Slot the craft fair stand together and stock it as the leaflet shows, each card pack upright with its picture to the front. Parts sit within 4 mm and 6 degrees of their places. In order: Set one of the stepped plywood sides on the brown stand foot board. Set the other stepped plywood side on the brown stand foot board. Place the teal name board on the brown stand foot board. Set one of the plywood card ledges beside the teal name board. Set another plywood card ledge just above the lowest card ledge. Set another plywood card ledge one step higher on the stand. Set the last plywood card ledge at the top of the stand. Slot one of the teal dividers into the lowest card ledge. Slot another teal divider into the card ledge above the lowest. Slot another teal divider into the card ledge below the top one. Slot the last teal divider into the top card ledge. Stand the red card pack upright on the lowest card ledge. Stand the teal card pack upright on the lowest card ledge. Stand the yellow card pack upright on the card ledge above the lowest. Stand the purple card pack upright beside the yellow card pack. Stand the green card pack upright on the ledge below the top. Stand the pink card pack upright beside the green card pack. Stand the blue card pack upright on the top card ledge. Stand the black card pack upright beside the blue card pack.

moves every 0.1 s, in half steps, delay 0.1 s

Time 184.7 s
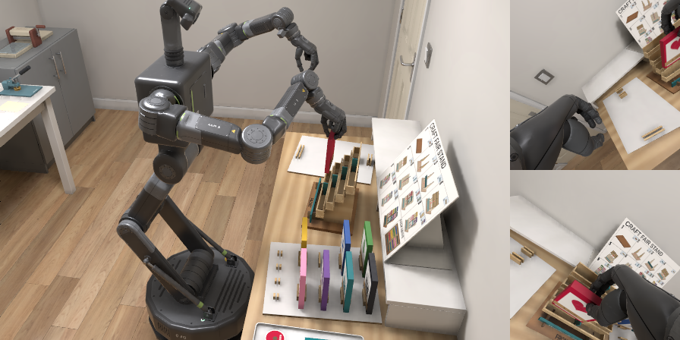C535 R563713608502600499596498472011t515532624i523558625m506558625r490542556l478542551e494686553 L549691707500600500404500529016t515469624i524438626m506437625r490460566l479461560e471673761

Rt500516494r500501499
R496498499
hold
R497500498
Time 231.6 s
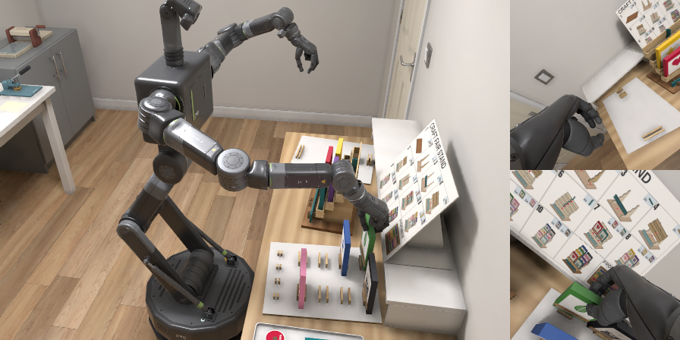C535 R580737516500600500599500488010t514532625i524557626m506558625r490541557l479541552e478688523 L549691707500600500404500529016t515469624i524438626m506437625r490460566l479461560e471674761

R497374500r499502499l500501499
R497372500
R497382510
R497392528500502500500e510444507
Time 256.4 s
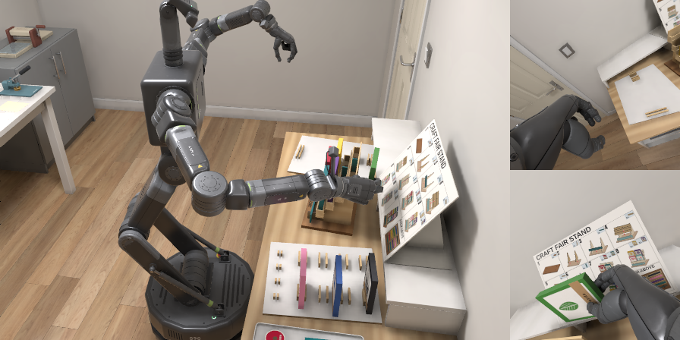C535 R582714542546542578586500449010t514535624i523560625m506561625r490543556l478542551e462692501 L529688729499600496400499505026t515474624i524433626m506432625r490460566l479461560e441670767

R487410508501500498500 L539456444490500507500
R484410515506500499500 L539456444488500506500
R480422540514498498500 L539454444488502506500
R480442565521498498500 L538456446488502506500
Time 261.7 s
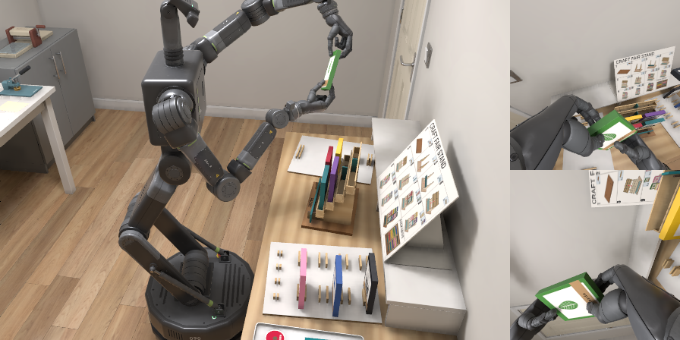C535 R560680643545442568588539475010t514535624i523560625m506561625r490543556l478542551e465745582 L568655654472586457404475512016t515469624i524439625m506437625r490460566l479461560e498634721

Lt500501500i500501500m500505500
Li500499500m500505500
Lt501494498i499503499m500502499
Lt502482495i498508498m499505497r500500498l500500498
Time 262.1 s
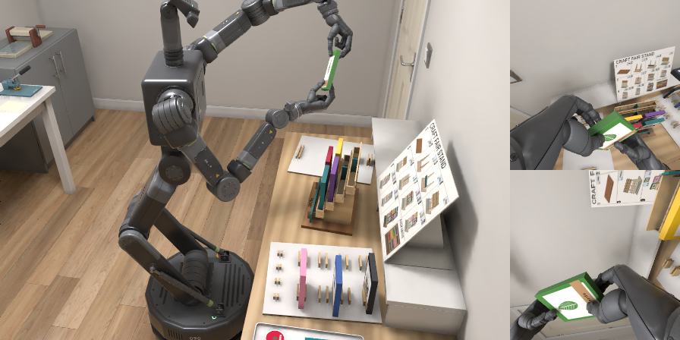C535 R560680643545442568588539475010t514535624i523560625m506561625r490543556l478542551e465745582 L568655654472586457404475512015t515470625i524440625m506442626r490460566l479461560e498634721

Lt503472489i498513495m499509494r500500497
Lt503472489i498514495m499512494l501500497
Lr500500497
Lr500500497l501499498
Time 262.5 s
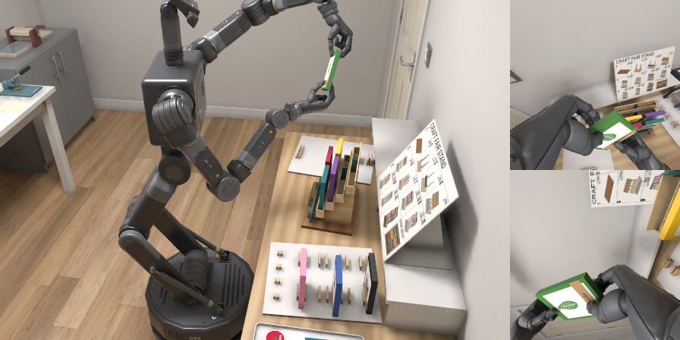C535 R560680643545442568588539475010t514535624i523560625m506561625r490543556l478542551e465745582 L568655654472586457404475512010t515466624i524441625m506441625r490460563l479461557e498634721

Ll500500498
Li497514494r500500497l500500498
hold
Lr500499497l500499498
hold
L498496496
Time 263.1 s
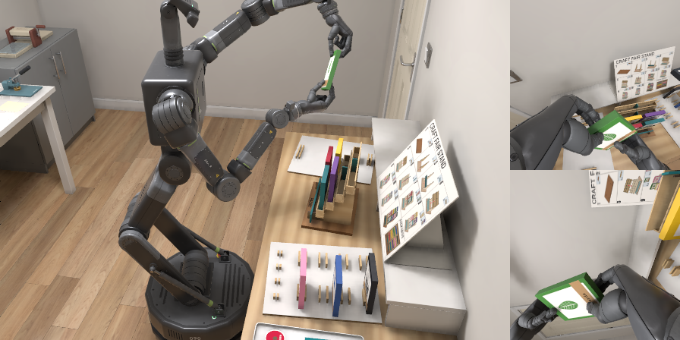C535 R560680643545442568588539475010t514535624i523560625m506561625r490543556l478542551e465745582 L568655654472586457404475512010t515466624i524442625m506441625r490460558l479460553e498634721

Lr500499498l500499498
hold
L498498496
Lr499498499
hold
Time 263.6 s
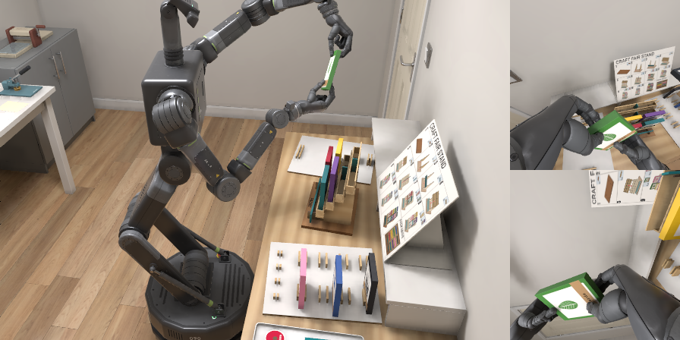C535 R560680643545442568588539475010t514535624i523560625m506561625r490543556l478542551e465745582 L569655653472586457404475512010t515466624i524442625m506441625r490459556l478459551e498634721

Rt501519493i499491497m500493497
Rt500507498i500497499m500497499
Rt500499500i500501500m500501500
Rt500499500m500501500
Rt500499500i500502500m500502500
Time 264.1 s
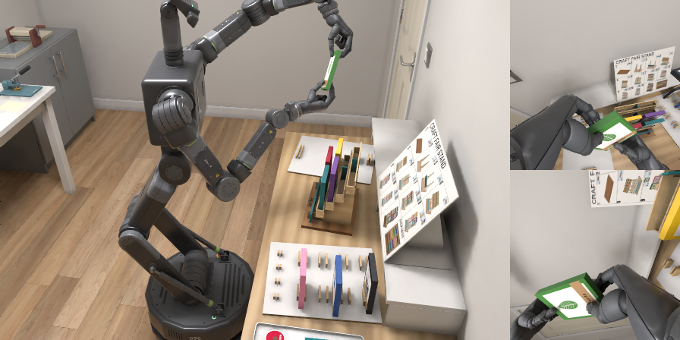C535 R560680643545442568588540475013t514533625i523561625m506561625r490543556l478542551e465745582 L569655653472586457404475512010t515466624i523442625m506441625r490457556l478459551e498634721

Rt500498500i500502500m500502500
Rt500493500i500506500m500506500r500499501l500499501
Rt501491499i500509500m500508500r500499502l500499504
Rm500506500r500498506l500499503
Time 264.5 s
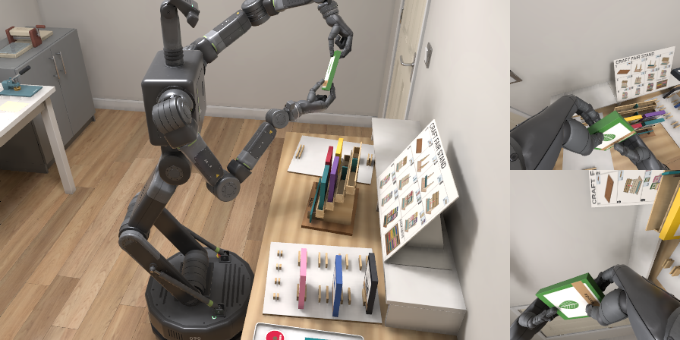C535 R560680643545442568588539475022t514529625i523565625m506566625r490542556l478541552e465745582 L569655653472586457404475513010t515466624i523442625m506441625r490457556l478459551e498634721

Ri500503500m500502500r500499504l501499506
Rt500499500r501497504l501499504
Rr500498503l500500503
Rr500499503l500500502
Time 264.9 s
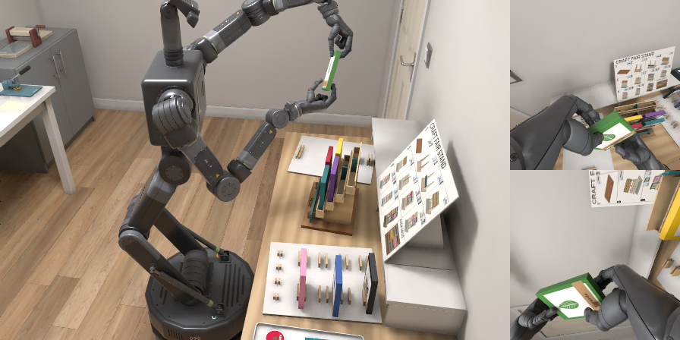C535 R560680643545442568588539475031t515523624i523570625m506570625r490539562l478540558e465745582 L569655653472586457404475512010t515466624i523442625m506441625r490457556l478459551e498634721

hold
hold
Rr500501502
Rl501499501
R498498496
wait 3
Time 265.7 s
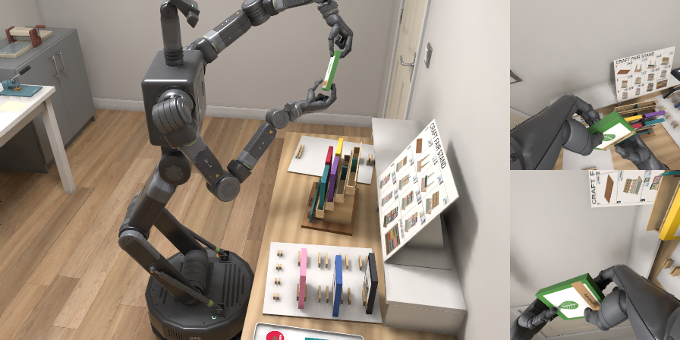C535 R560680643545442568588539475031t515523624i523570625m506570625r490540566l479539560e465745582 L569655653472586457404475512010t515466624i523442625m506441625r490457556l478459551e498634721

R492512491i500502500e495504484
R486526485t501507499i500498500m500497499r500500499l500500499e485510469
R484538478t500502500i500499500m500499500r500500501e472516474 L497496498
R483538475498500499500t500504499m500498499r500501500e468516476
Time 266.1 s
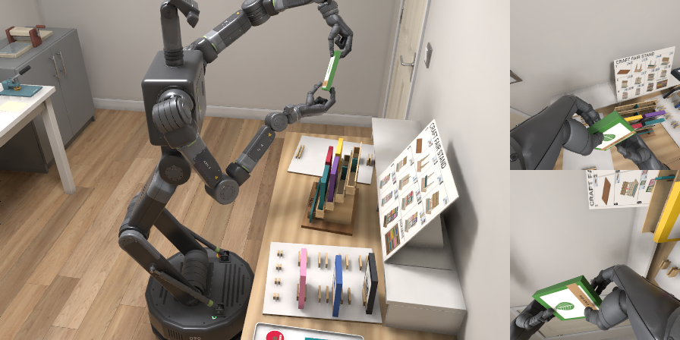C535 R559683641545442568588539475028t515526624i523570625m506568625r490540566l479539560e464746579 L569655653472586457404475512010t515466624i523442625m506441625r490457556l478459551e498634721

R485534459488500503500t501512497i500495499m500494498r500501498l500501498
R488526439474498508500t500499500i500501500m500501500r500500499l500500501
R495510409455496514500t500505499i500498500m500498500r500500499l500500499e536460340
R498500392438494519500t499492502i500501501m500504502r500499501l500500501e550426315 L499500492501500498500
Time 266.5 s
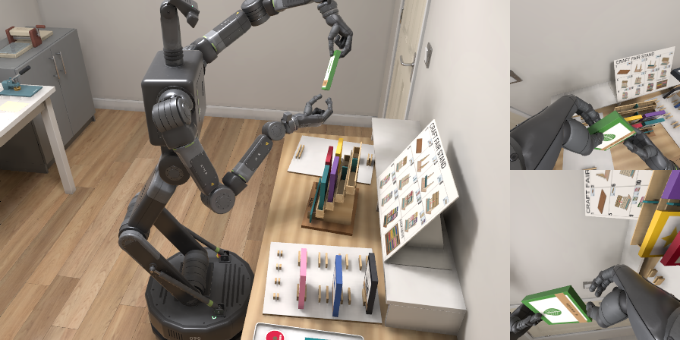C535 R557690632546452575587539471020t516532623i523568624m506566624r490541565l478539559e461747567 L568655654472586457404475512010t515466624i523442625m506441625r490457556l478459551e498634721

R499492384432492522500m500502501r500500501e553390308 L501506471506502495500t502474489i497515494
R499490387429492522500e543364321 L504516448512506491500
R499490390432494522500l501500501e529356347 L508524426516508485500
R500492393432494522500e512360380 L509528414519510482500e518486436
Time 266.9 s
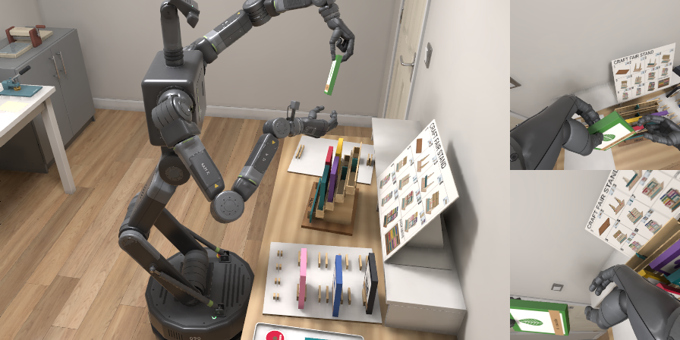C535 R557691610546498589584534457027t515526624i523568625m506568625r490540566l478539559e471728531 L570657647474589462403478514010t514466624i523442625m506441625r490457556l478459551e499634718

R499496394435494521500e499374407 L511532408522510481500e518486426
R496498398436494520500 L511530408522510481500e520488420
R495506399437490518500 L511532408520510480500e518494416
R493512402441486516500 L512532410520510480500e516498412
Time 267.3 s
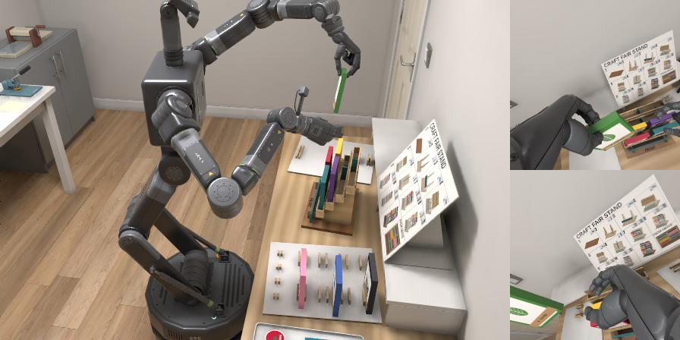C535 R557693589541543581581523447027t515526624i523568625m506569625r490540566l479539560e472703510 L573664629484596478402488518010t514466624i522441625m506441625r490457556l478459551e503631704

R492518404444478511500 L511534411520510480500e511500408
R489522404448472506500 L510534413520510480500
R487532403451468506500 L508544422519510482500
R484536404452468504500 L508550436515508486500
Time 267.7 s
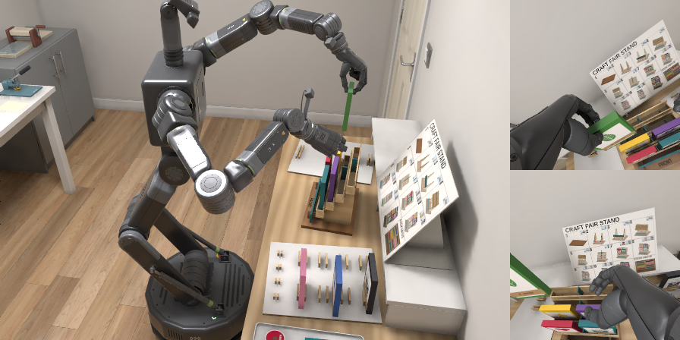C535 R555699568525572564588510454027t515526624i523568625m506569625r490540566l479539560e465691502 L576672612495600493403497524010t514466624i522441625m506441625r490457556l478459551e506631686

R482538404452468504500 L505556459510506490500
R482542404449466505500 L501560478505504494500
R480542403449466505500 L499558494
R480542403449466505500 L497556500501500498500
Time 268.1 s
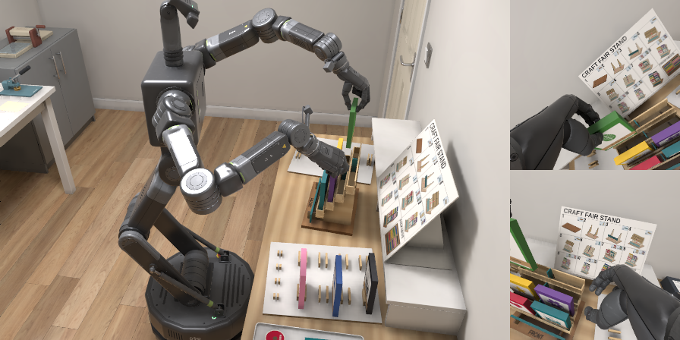C535 R552708547511591541596501473027t515526624i523568625m506569625r490540566l479539560e457686497 L578684603501600500404501528010t514466624i522442625m506441625r490457556l478459551e508636677

R479542400449466505500 L499550502e505514496
R480544403451468506500 L497546500
R484536418459474505500 L497528500
R486526442470480503500 L498510503
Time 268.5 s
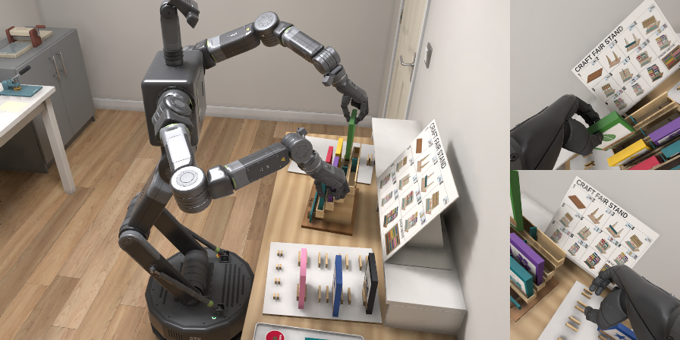C535 R548717526502599511600499496027t515526624i523568625m506569625r490540566l479539560e451683495 L578694603502600500404502528010t514466624i522442625m506441625r490457556l478459551e509639677

R491512471482488501500
hold
R499498502
Lt503475490
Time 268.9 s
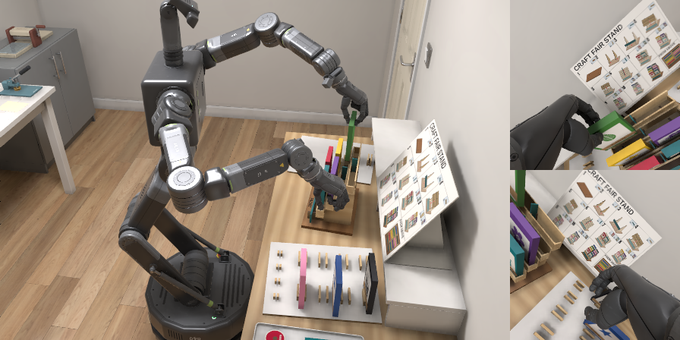C535 R547720520500600500600500503027t515526624i523568625m506569625r490540566l479539560e449682494 L578695603502600500404502528010t514466624i522442625m506441625r490457556l478459551e510639677

hold
hold
hold
R497496508 L496496505
R498496509 L497496508
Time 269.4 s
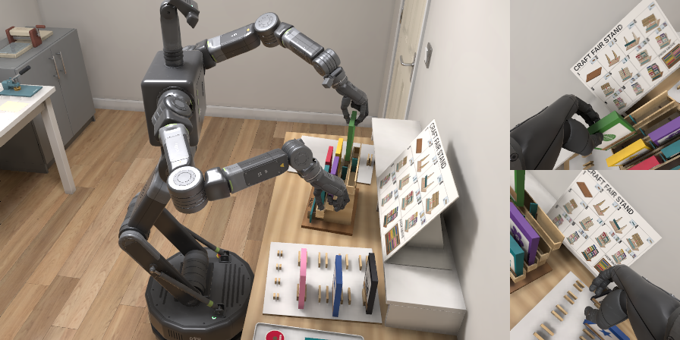C535 R547720520500600500600500503027t515526624i523568625m506569625r490540566l479539560e449682494 L578695603502600500404502528010t514466624i522442625m506441625r490457556l478459551e510639677

hold
hold
hold
L492510501497498500500
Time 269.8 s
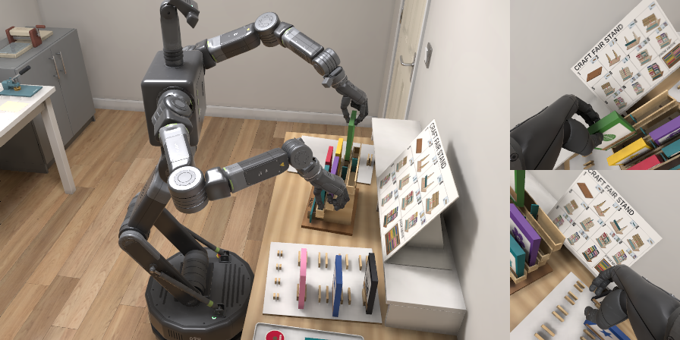C535 R547720521500600500600500503027t515526624i523568625m506569625r490540566l479539560e449682495 L578695604502600500404502528010t514466624i522442625m506441625r490457556l478459551e510639678

L486524502497496500500
L489538504
L498540503
L503540502500498500500
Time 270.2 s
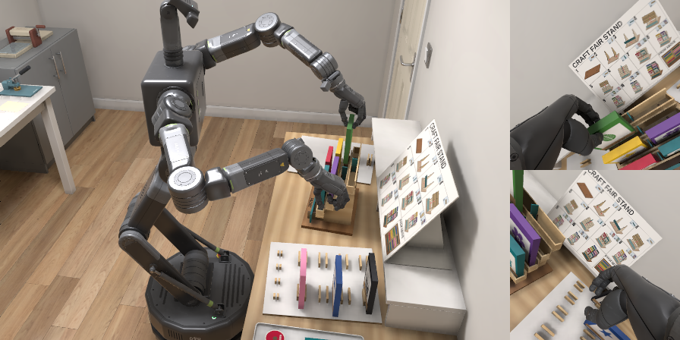C535 R547720521500600500600500503027t515526624i523568625m506569625r490540566l479539560e449682495 L577699604501600499403502526010t514466624i522442625m506441625r490457556l478459551e510640678

L504536501e504516488
L502532501e503512490
L497526500
L496514502
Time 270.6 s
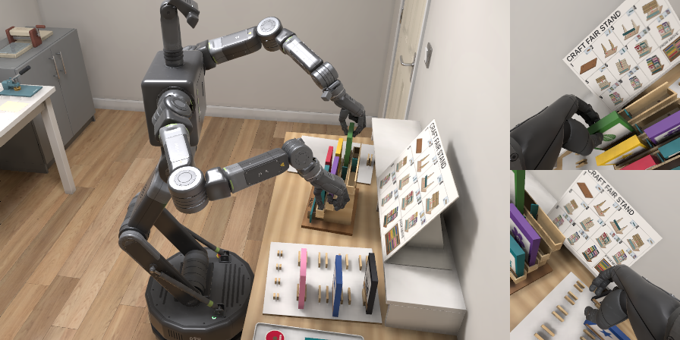C535 R547720521500600500600500503027t515526624i523568625m506569625r490540566l479539560e449683495 L578707604501600499403501525010t514466624i522442625m506441625r490457556l478459551e511644677

hold
hold
hold
L495504504
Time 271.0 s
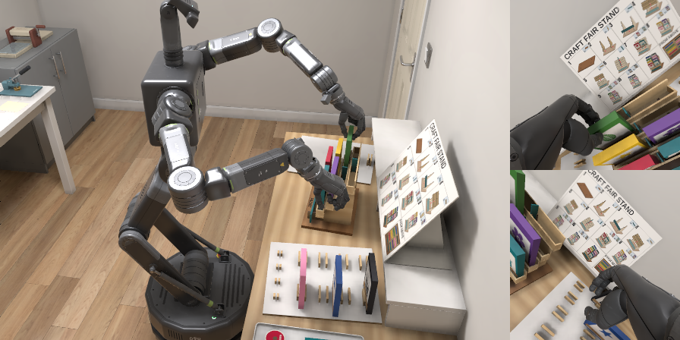C535 R547720521500600500600500503027t515526624i523568625m506569625r490540566l479539560e449682495 L578709604501600499403502525010t514466624i522442625m506441625r490457556l478459551e512645677

L495512504
L495520504
L498520503t502481494i499511496m500510496
L498512503t501493499i500504499m500503499
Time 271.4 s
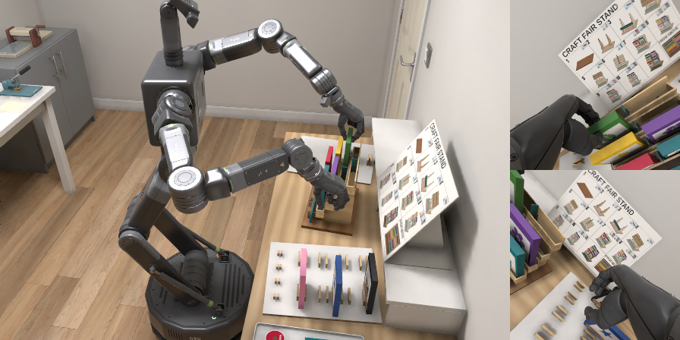C535 R547720521500600500600500503027t515526624i523568625m506569625r490540566l479539560e449682495 L577713604501600499403502525010t514466624i522442625m506441625r490457556l478459551e512646677

Lt500501500i500499500m500499500
Li499498500
Lt500501500i499498500m500498500
Lt500502500i500498500m500498500
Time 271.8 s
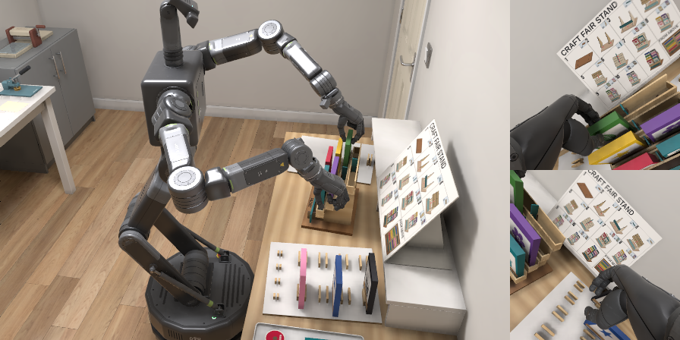C535 R547720521500600500600500503027t515526624i523568625m506569625r490540566l479539560e449682495 L577714604501600499403502525014t514469624i522440625m506439625r490457556l478459551e512646677

Lt500505500i500495500m500494500r500501501l500501501
Lt501506500i501493500m500493500r500501502l501502503
Lm500495500r500502506l501502505
L496498502t501502500r500501504
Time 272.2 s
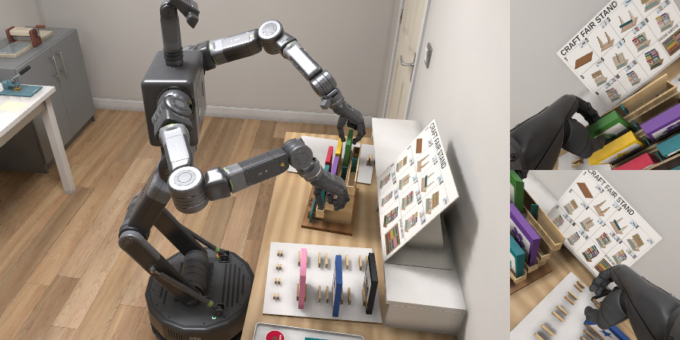C535 R547720521500600500600500503027t515526624i523568625m506569625r490540566l479539560e449682495 L577714604501600499403502525025t514474624i523434625m506433625r490458557l478460553e512646677

Lr500501507
Ll500500502
hold
Lr500500502l500500502
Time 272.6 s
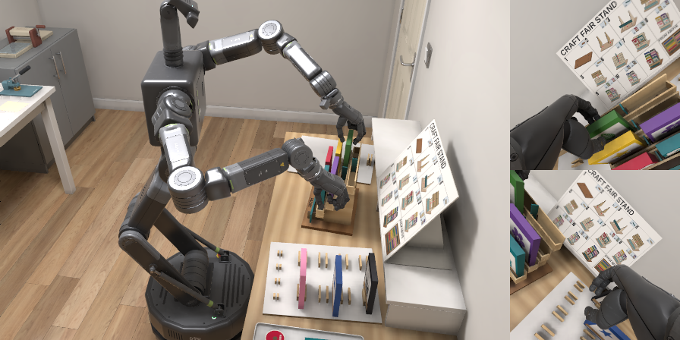C535 R547720521500600500600500503027t515526624i523568625m506569625r490540566l479539560e449682495 L577714604501600499403502525028t515475624i523432625m506432625r490460565l478461557e512646677

hold
Ll501500502
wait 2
L498474503
L494450511
L485434536500498500500e488458533
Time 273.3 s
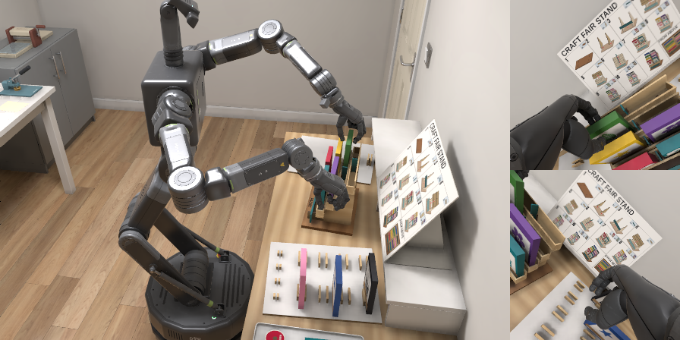C535 R547720521500600500600500503027t515526624i523568625m506569625r490540566l479539560e449682495 L577711604501600499403502525028t515475624i523432625m506432625r490460566l479461559e512646677

L474436565500496500500e483448560
L466448589500496500500e479450582
L461464600499496502500e475458594
L455478614500494503500e469466602
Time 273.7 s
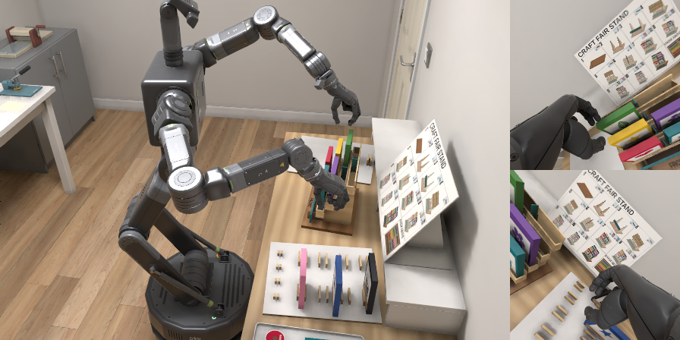C535 R547720521500600500600500503027t515526624i523568625m506569625r490540566l479539560e449682495 L572700617502600499403502523028t515475624i523432625m506432625r490460566l479461559e509637689

L453482620e463472607
L451484626502494501500e454480613
L450482627502494501500e445484614
L449482632502494501500e438494614
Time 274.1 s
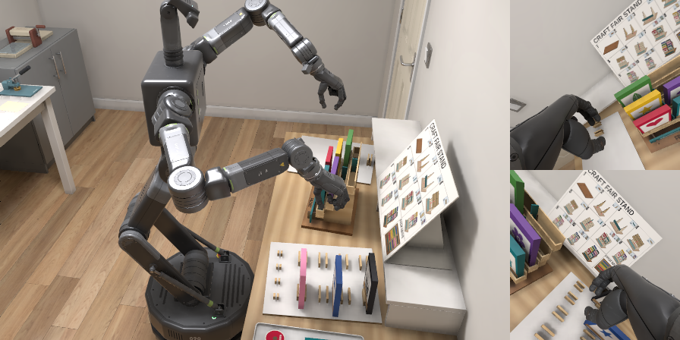C535 R547720521500600500600500503027t515526624i523568625m506569625r490540566l479539560e449683495 L563697640502600499402502519028t515475624i523432625m506432625r490460566l479461559e501630710

L451482630500494503500e432502612
L451484630500494503500e427512608
L450484627500494503500e420520605
L450482627502494501500e420546605
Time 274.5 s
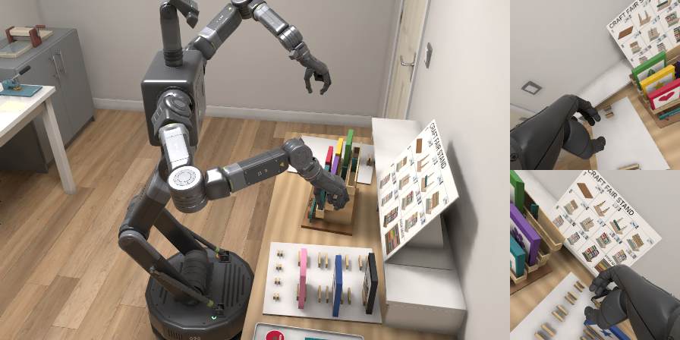C535 R547720521500600500600500503027t515526624i523568625m506569625r490540566l479539560e449683495 L553693665501600499401501515028t515475624i523432625m506432625r490460566l479461559e487631733

L450484627502494501500e415562601
L451482630502494501500
L449482632502494501500
L451484630500494503500
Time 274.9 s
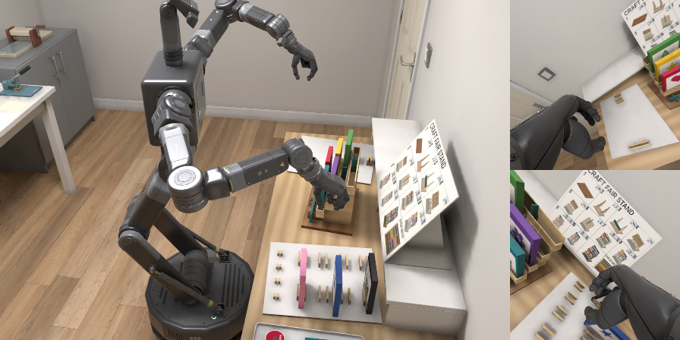C535 R547720521500600500600500503027t515526624i523568625m506569625r490540566l479539560e449683495 L543690690501600499401501511028t515475624i523432625m506432625r490460566l479461559e470641752

L450484627500494503500
L454484623502494501500
L455486618502494501500
L459490612
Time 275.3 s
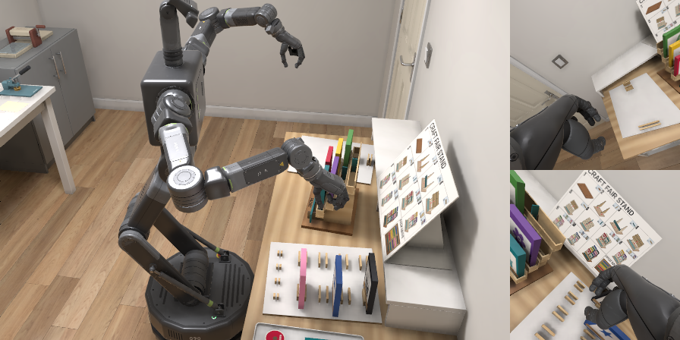C535 R547720521501600500600499503027t515526624i523568625m506569625r490540566l479539560e449683495 L533687714501600499400501507028t515475624i523432625m506432625r490460566l479461559e451658764

L464498603503496502500
L473516577503496502500
L484532545
L493526520
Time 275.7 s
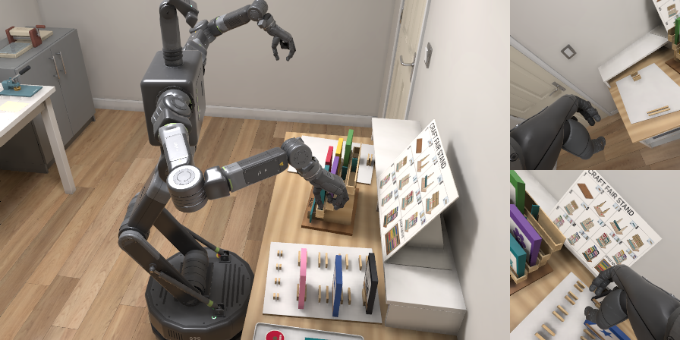C535 R547720521501600500600499503027t515526624i523568625m506569625r490540566l479539560e449683495 L526688731501600499400501505028t515475624i523432625m506432625r490460566l479461559e440672767

L498512506
hold
hold
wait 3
L503500500
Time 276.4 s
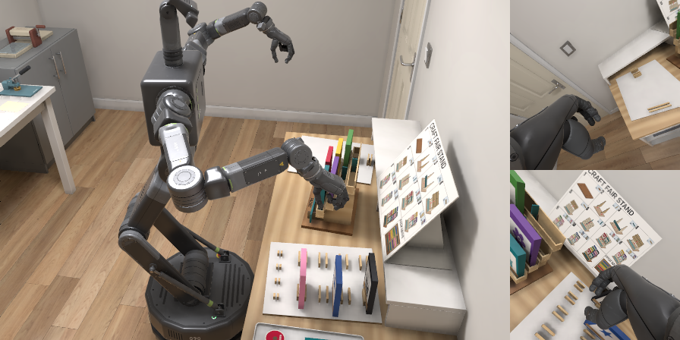C535 R547720521501600500600499503027t515526624i523568625m506569625r490540566l479539560e449683495 L526691733500600500400500505028t515475624i523432625m506432625r490460566l479461559e438675767

L504500498
hold
hold
hold
B500499499
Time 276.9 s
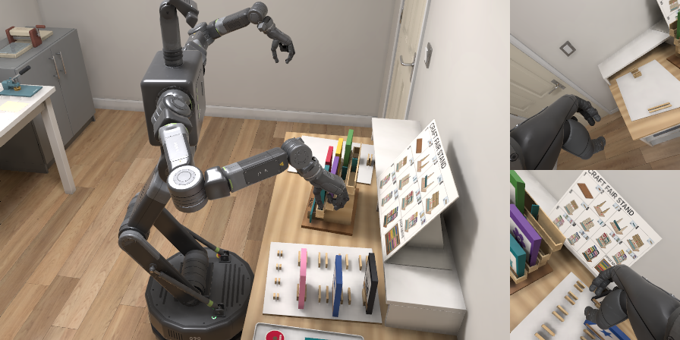C535 R547720521501600500600499503027t515526624i523568625m506569625r490540566l479539560e449683495 L526691733500600500400500505028t515475624i523432625m506432625r490460566l479461559e438675767

B500492489
B499479472
B499468455
B499463449
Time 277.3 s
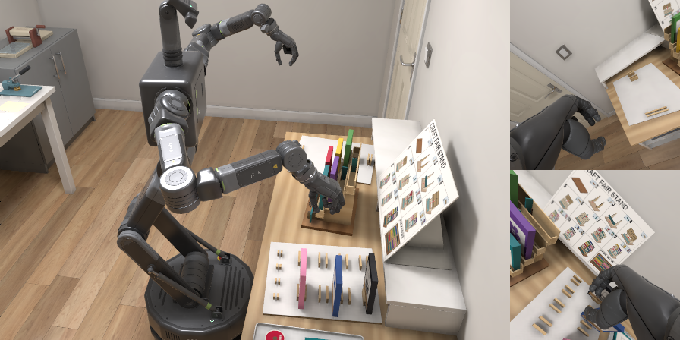C535 R541719512500600499600500498027t515526624i523568625m506569625r490540566l479539560e445683490 L531692725500600499400500509028t515475624i523432625m506432625r490460566l479461559e443675763

B499467455
B499479473
hold
hold
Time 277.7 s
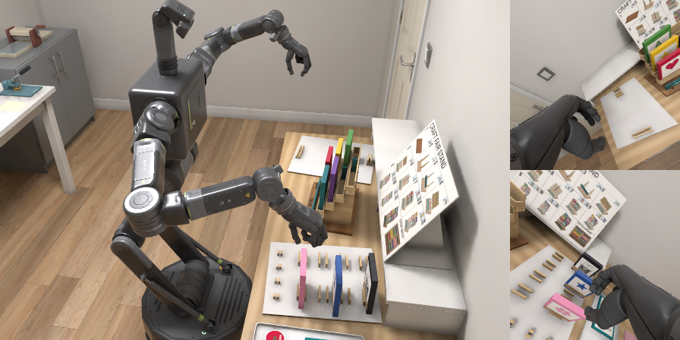C535 R526721484501600501599500487027t515526624i523568625m506569625r490540566l479539560e426683477 L539690696500600501402500520028t515475624i523432625m506432625r490460566l479461559e458674747

hold
hold
hold
hold
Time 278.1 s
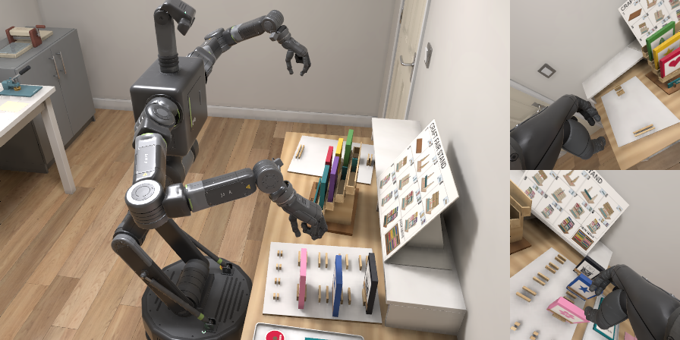C535 R527719489500600499599499487027t515526624i523568625m506569625r490540566l479539560e426683477 L539692702500600499402500520028t515475624i523432625m506432625r490460566l479461559e457675748

hold
hold
hold
hold
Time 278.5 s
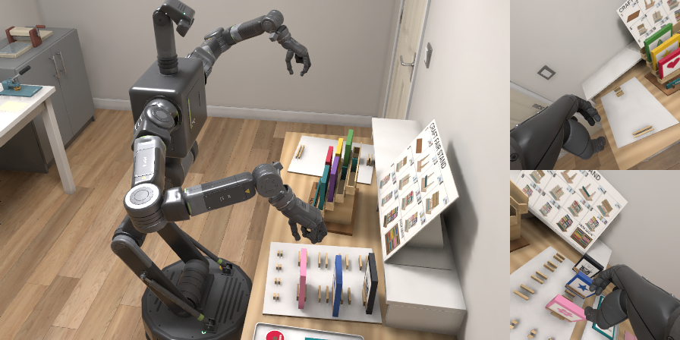C535 R527720487500600500599500487027t515526624i523568625m506569625r490540566l479539560e426683477 L539691700500600500402500520028t515475624i523432625m506432625r490460566l479461559e458675747

hold
R500486497
R500482497
R500510497
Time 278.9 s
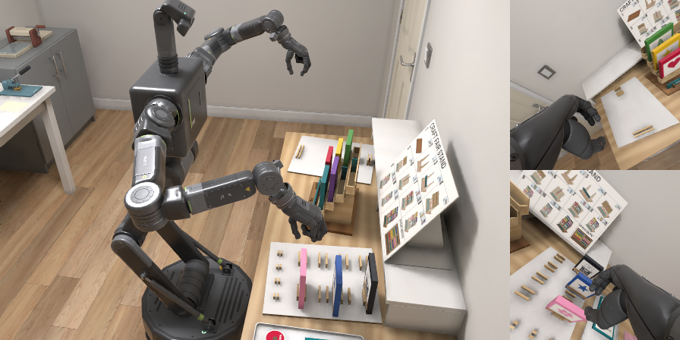C535 R527718488500600500599500487027t515526624i523568625m506569625r490540566l479539560e426683477 L539691700500600500402500520028t515475624i523432625m506432625r490460566l479461559e458675748

R500552497
R500582497
R500584497
R500570497
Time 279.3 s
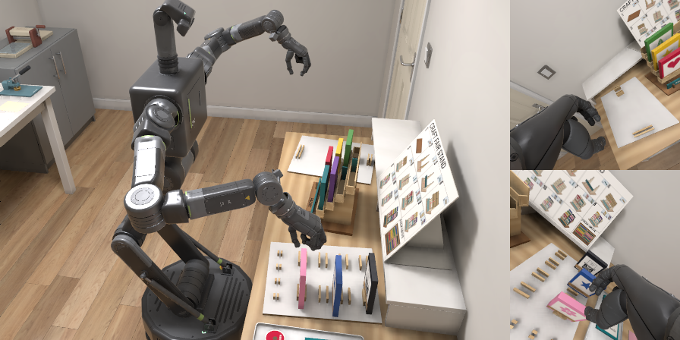C535 R527729487500600500599500487027t515526624i523568625m506569625r490540566l479539560e425684477 L539691700500600500402500520028t515475624i523432625m506432625r490460566l479461559e458675747

R498554499
R500528500500500500500
R500510500
hold
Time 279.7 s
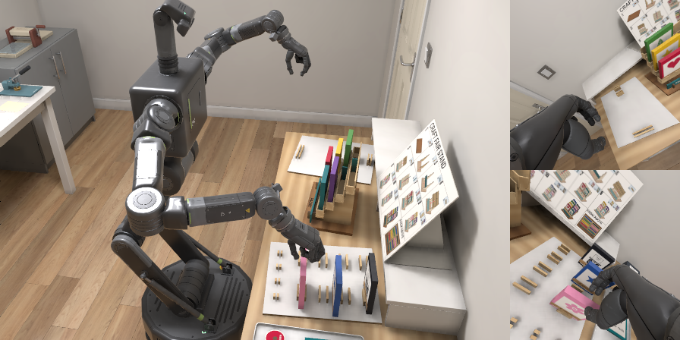C535 R527738487500600500599500487027t515526624i523568625m506569625r490540566l479539560e425687477 L539691700500600500402500520028t515475624i523432625m506432625r490460566l479461559e458675747

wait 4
R501500496
hold
hold
hold
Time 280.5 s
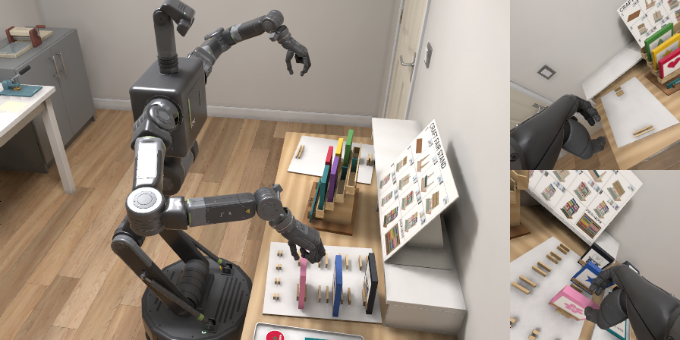C535 R527738486500600500599500487027t515526624i523568625m506569625r490540566l479539560e425687477 L539691700500600500402500520028t515475624i523432625m506432625r490460566l479461559e458675747

R500510503
R502522504
R502532504
R502530504
R500530503
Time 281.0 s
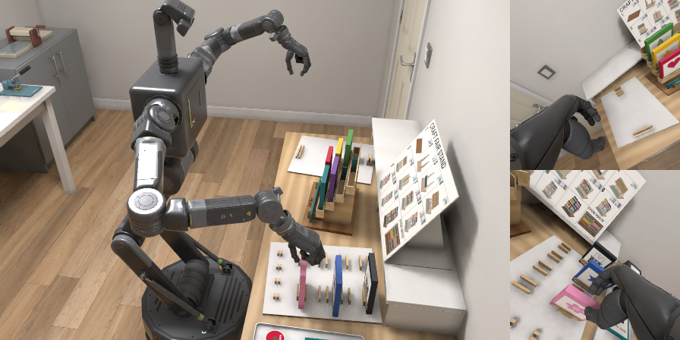C535 R527742487500600500599500487027t515526624i523568625m506569625r490540566l479539560e425688478 L539691700500600500402500520028t515475624i523432625m506432625r490460566l479461559e458675747

R500524500
R498516499
hold
R500500500
